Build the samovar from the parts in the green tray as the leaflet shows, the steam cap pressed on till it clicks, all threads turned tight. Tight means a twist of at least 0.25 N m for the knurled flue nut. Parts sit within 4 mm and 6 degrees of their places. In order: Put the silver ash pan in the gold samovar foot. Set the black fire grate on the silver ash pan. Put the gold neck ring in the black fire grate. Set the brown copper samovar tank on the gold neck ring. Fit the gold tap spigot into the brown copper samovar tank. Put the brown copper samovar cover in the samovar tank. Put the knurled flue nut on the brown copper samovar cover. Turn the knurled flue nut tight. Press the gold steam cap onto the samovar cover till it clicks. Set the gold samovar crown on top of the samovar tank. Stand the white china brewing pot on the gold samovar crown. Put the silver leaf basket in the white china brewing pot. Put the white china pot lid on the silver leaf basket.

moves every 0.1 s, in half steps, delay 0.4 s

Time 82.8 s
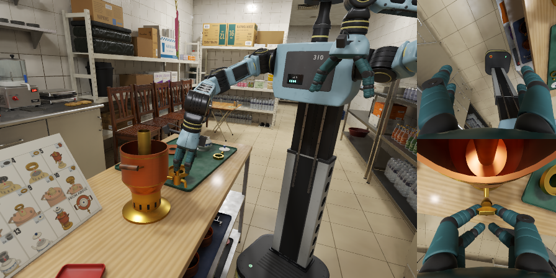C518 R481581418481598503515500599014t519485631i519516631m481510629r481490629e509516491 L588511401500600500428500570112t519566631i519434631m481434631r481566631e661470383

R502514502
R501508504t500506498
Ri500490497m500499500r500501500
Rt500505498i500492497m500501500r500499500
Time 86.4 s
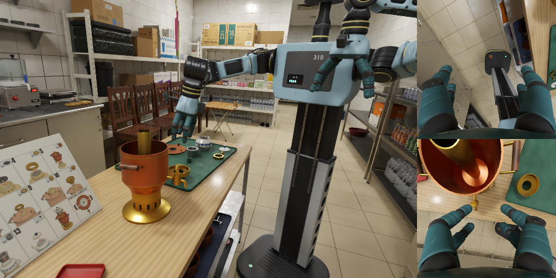C518 R479556432482598502518501598047t519468631i519531631m481531631r481469631e499508504 L588511401500600501428500570112t519566631i519434631m481434631r481566631e661470383

R474542648501508492500
R474548648501508494500
R474552646501508494500
R474554646499508494500
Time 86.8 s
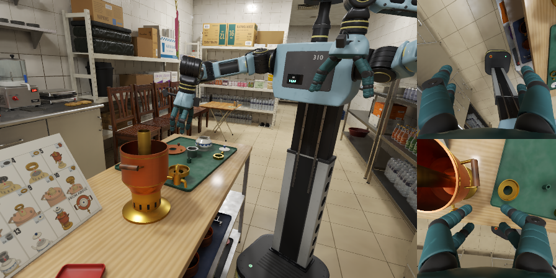C518 R474557455485599502523501597047t519468631i519531631m481531631r481469631e494508526 L588511401500600500428500570112t519566631i519434631m481434631r481566631e661470383

R474554644499508494500
R474552644499508494500
R474552644499508494500
R476552644499508496500
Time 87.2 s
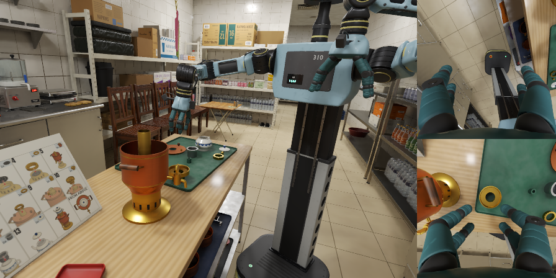C518 R470564477488599503526500596047t519468631i519531631m481531631r481469631e497507547 L588511401500600500428500570112t519566631i519434631m481434631r481566631e661470383

R476552644499508496500
R474552644499508496500
R475550642499508496500
R474552644499508496500
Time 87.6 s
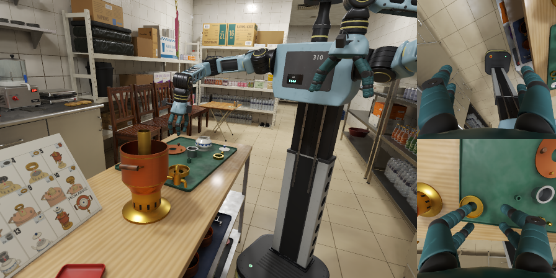C518 R466573499492600502531501595047t519468631i519531631m481531631r481469631e502501563 L588511401500600500428500570112t519566631i519434631m481434631r481566631e661470383

R474550644499508496500
R474554644501508496500
R475556642501508496500
R475560638500508498500
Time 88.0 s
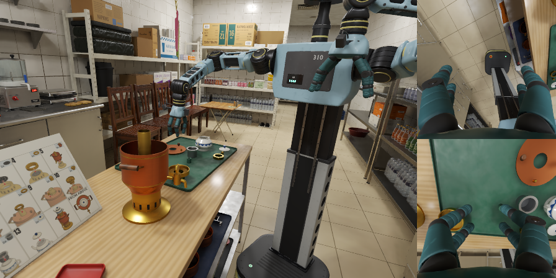C518 R462581521495600501534501594047t519469631i519531631m481531631r481469631e509494573 L588511401500600500428500570112t519566631i519434631m481434631r481566631e661470383

R476564634498508498500
R477566624498508498500
R481562610
R484552591500504500500
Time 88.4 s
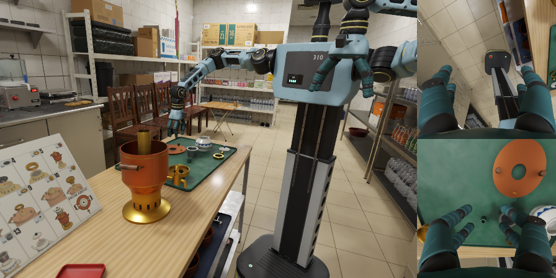C518 R458590542498600501538500592047t519469631i519531631m481531631r481469631e512490576 L588511401500600500428500570112t519566631i519434631m481434631r481566631e661470383

R490540569500504500500
R493526545
R498514524
hold
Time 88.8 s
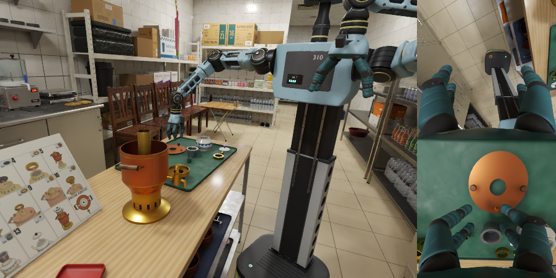C518 R455600561500600499542501591047t519469631i519531631m481531631r481469631e511493575 L587511401500600500428500570112t519566631i519434631m481434631r481566631e661470383

R501500504502500500500
hold
R502498500
hold
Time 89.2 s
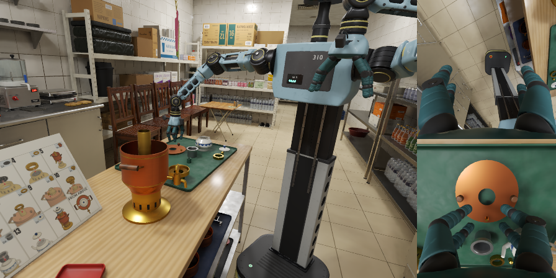C518 R453605568500600499543501590047t519469631i519531631m481531631r481469631e509497573 L587511401500600500428500570112t519566631i519434631m481434631r481566631e661470383

R504506499t500488500i500512500m500512500r500488501
R503518496i500513500m500513500r500487501
R503534496t500490500r500489500
R503548496500502500500
R502554498
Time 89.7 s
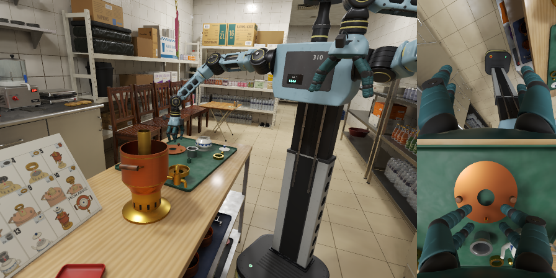C518 R453605569500600500543500590047t519469631i519531631m481531631r481469631e509498573 L588511401500600500428500570112t519566631i519434631m481434631r481566631e661470383

R502552500
R504544501
R502532500
R504522499
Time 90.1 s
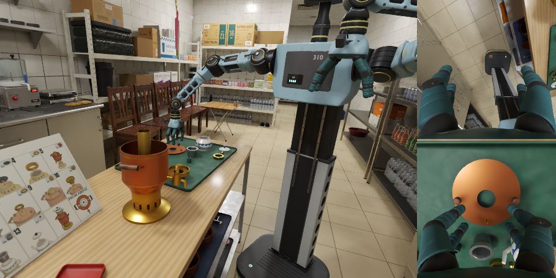C518 R453609568500600500543500590070t519457631i519543631m481543631r481457631e508501572 L588511401500600500428500570112t519566631i519434631m481434631r481566631e661470383

hold
hold
hold
hold
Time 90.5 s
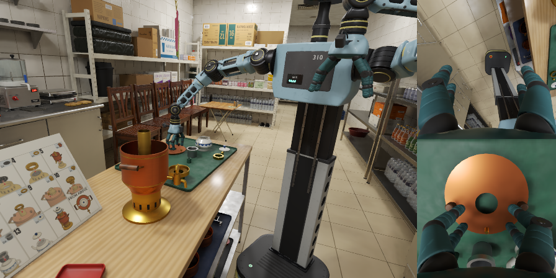C518 R453617568501600500544500590071t519457631i519544631m481544631r481456631e507507568 L587511401500600500428500570112t519566631i519434631m481434631r481566631e661470383

hold
hold
hold
R502496498
hold
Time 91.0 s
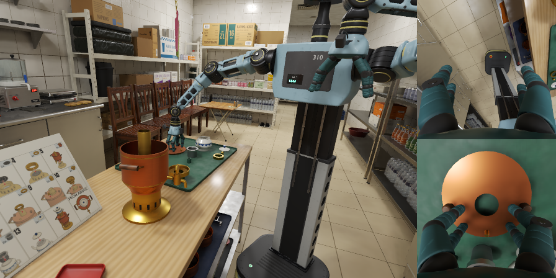C518 R453619568500600500544500590071t519457631i519544631m481544631r481456631e507508568 L588511401500600500428500570112t519566631i519434631m481434631r481566631e661470383

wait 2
Rt500494500i500506500m500506500r500494500
Rt500487500i500513500m500513500r500487500
hold
Rt500490500
Rt500489499i500511499
Rt500488498i500513498
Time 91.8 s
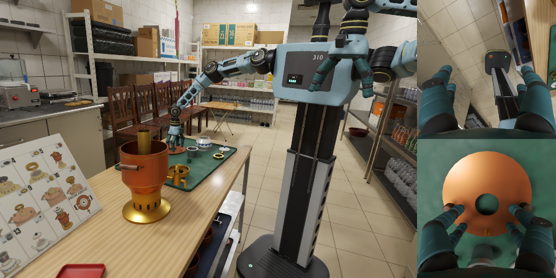C518 R453618568500600500544500590077t519453631i519546631m481546632r481454631e507508568 L588511401500600500428500570112t519566631i519434631m481434631r481566631e661470383

R502498498t500487497i500516497
R502488498t500486496i500518496
R503474496t500485496i500520496
R505450491500498502500t500484495i500522495
R509424481500496502500t500484495i500525494
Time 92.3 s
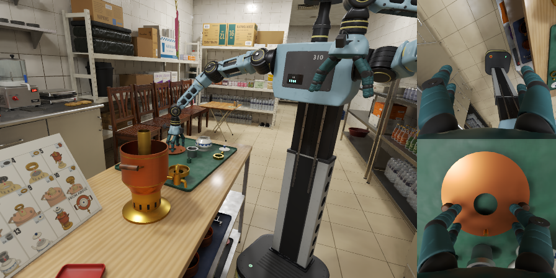C518 R453618568500600500544500590081t519450633i519547633m481556632r481444631e507508568 L588511401500600500428500570112t519566631i519434631m481434631r481566631e661470383

R515400466500494502500t499483494i500527492
R520384448500492500500t499482494i500529491
R530390424500488500500t500481494i500531490
R536402398500482500500t500480494i500533489
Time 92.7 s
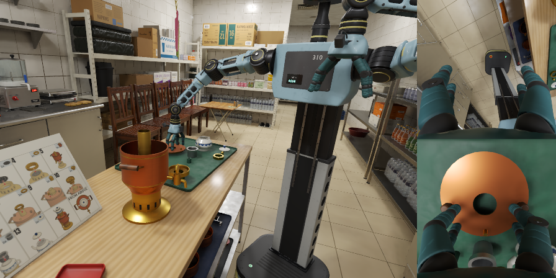C518 R453614567500600500544500590081t519449632i519546633m481556632r481444631e507505569 L587511401500600500428500570112t519566631i519434631m481434631r481566631e661470383

R542418381498480500500t500479494i500535488
R544426371498478500500t500478493i500537487e510484512
R546430367498478498500t500477493i500539486
R548432366500476498500t500476492i500541484
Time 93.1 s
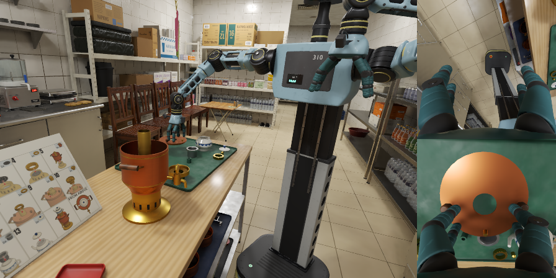C518 R456598559499600500539500592081t518449632i519546633m481557631r481444631e511493575 L588511401500600500428500570112t519566631i519434631m481434631r481566631e661470383

R548432366500476500500t500475492i500542483
R548432366500476500500t500474491i500544481
R547432365498478500500t500473491i500546480
R547434365498478500500t500472490i500547478
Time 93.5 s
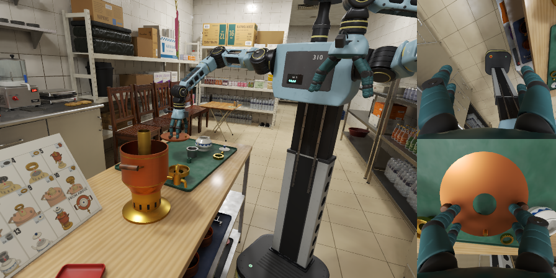C518 R463587539500600500529500596081t518449632i519546633m481557631r481444631e513488577 L587511401500600500428500570112t519566631i519434631m481434631r481566631e661470383

R547434365498478500500t500471490i500549477
R548434366500478500500t500470489i500550475
R548432368500476500500t500469488
R548434368500476500500t500468488i500551475
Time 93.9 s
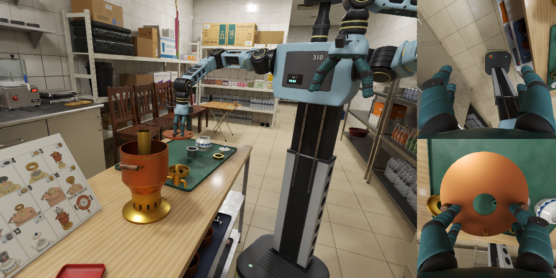C518 R469577519500600500516500599081t518449632i519546633m481557631r481444631e511490576 L587511401500600500428500570112t519566631i519434631m481434631r481566631e661470383

R548434368498478500500t500467487
R547434365498478500500t500466486
R548432366498478500500t500465485
R548434368500478500500
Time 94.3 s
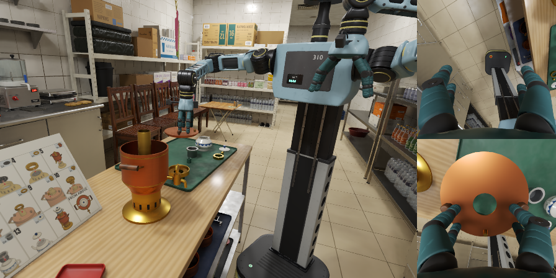C518 R476568498500600501504499600081t519449632i519546633m481557631r481444631e505497569 L587511401500600500428500570112t519566631i519434631m481434631r481566631e661470383

R548434368500476502500t500464484e469520370
R548434368498476502500
R548434366498476502500
R548438366498478500500
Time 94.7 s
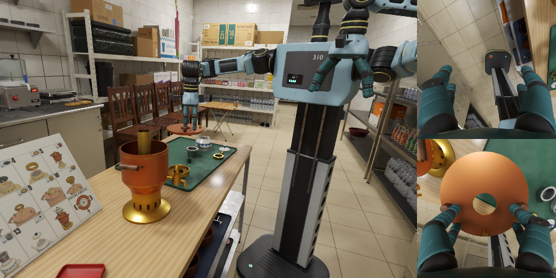C518 R483558477500600500493500600082t519448632i519546633m481557631r481444631e499504554 L588511401500600500428500570112t519566631i519434631m481434631r481566631e661470383

R548444366498478500500e503478357
R548452368500478502500e513468362
R545462377500478502500e521466374
R540470393498480502500e525468390
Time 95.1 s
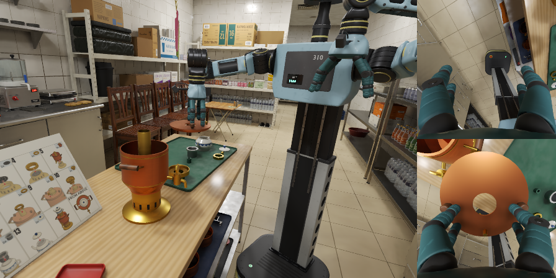C518 R489548456500600500480500598082t519448632i519546633m481557631r481444631e494507534 L588511401500600500428500570112t519566631i519434631m481434631r481566631e661470383

R533478416498486502500e525476417
R523484439498490502500e522484437
R513490466498494502500
R506494485
